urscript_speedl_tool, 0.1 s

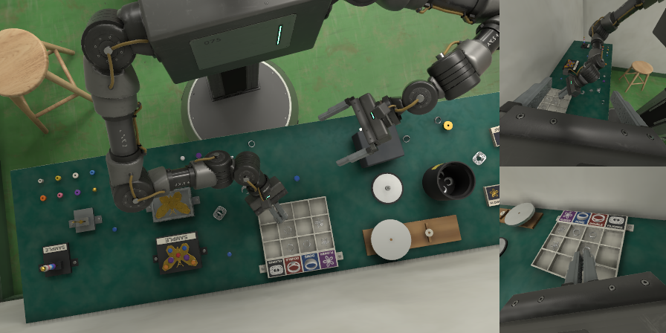R 92 1274 -15, 48 61 -63, -80 0 -60, 5. L 195 989 171, -82 44 -37, -30 22 93, 110. Base. Camera 1354, 0 99 11, 100 0 0

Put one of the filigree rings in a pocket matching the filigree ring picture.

speedl(in_tool([0.080, 0.156, 0.156, -0.47, -0.06, 0.37]), a=5) # right
rq_move(255) # right
speedl(in_tool([0.000, 0.000, 0.000, 0.00, 0.00, 0.00]), a=5) # left
rq_move(0) # left
set_base([0.000, 0.000, 0.00])
